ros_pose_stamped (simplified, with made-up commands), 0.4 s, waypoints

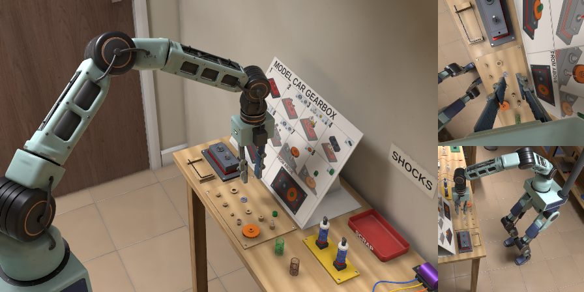R 622 -41 91, 0 0 -100, 96 -27 0, 30. Base. Camera -190 -873 1104, 50 60 -62, 76 -65 -1
pose: {position: {x: 0.6217, y: -0.0406, z: 0.0905}, orientation: {x: -0.796, y: -0.605, z: -0.003, w: 0.001}}
gripper: {position: 0.0300}
base: {forward: 0.0000, left: 0.0000, turn_left: 0.000}

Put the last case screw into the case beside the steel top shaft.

pose: {position: {x: 0.5871, y: -0.1649, z: 0.0758}, orientation: {x: -0.645, y: -0.764, z: -0.001, w: 0.002}}
base: {forward: -0.0001, left: -0.0001, turn_left: 0.000}
